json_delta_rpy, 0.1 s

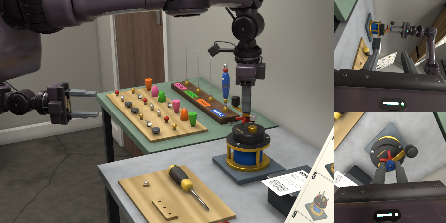R 501 -448 176, -1 1 -100, 87 49 0, 21. L 297 -79 160, 51 -86 0, 0 0 100, 50. Base. Camera -629 -1207 693, 69 63 -36, 67 -75 -4

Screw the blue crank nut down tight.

{"right": {"rotation": {"roll": 0.0, "pitch": 0.1, "yaw": -0.2}, "grip": 0.00}}
